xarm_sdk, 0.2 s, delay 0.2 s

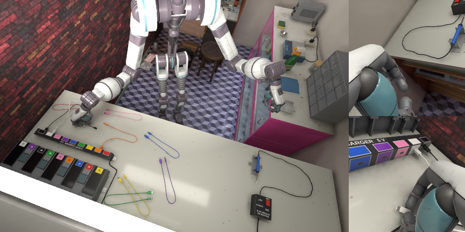R 406 -723 0, 10 0 -99, -3 -100 -1, 0, tips 24 43 132, 27 71 135, 9 54 87. L 621 483 201, 0 1 -100, -94 -34 -1, 2, tips 24 -42 133, 27 -75 135, 9 -54 93. Base. Camera 1067 -279 1102, -48 15 -86, 22 97 5
right.set_servo_cartesian([405.8, -722.7, -0.5, -179.6, -5.9, -1.7])
right.set_gripper_position(0)
right.move_thumb(24.1, 43.3, 132.2)
right.move_index(27.1, 71.0, 134.5)
right.move_middle(8.9, 54.4, 86.6)
left.set_servo_cartesian([620.8, 482.6, 200.8, -179.7, 0.6, -69.8])
left.set_gripper_position(17)
left.move_thumb(23.9, -41.7, 132.9)
left.move_index(26.9, -74.9, 135.5)
left.move_middle(9.0, -54.0, 92.8)
base.move(0.0, 0.0, 0.0)

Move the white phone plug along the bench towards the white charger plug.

right.set_servo_cartesian([405.5, -724.0, 24.9, -179.7, -5.9, -1.7])
right.move_thumb(25.0, 47.6, 131.5)
right.move_index(28.1, 68.0, 133.6)
right.move_middle(8.9, 54.4, 86.7)
left.set_servo_cartesian([620.9, 482.1, 200.8, -179.7, 0.7, -69.8])
left.set_gripper_position(18)
left.move_thumb(23.8, -41.5, 132.9)
left.move_index(26.1, -74.9, 134.8)
left.move_middle(9.0, -54.0, 93.4)
base.move(0.1, 0.0, 0.0)
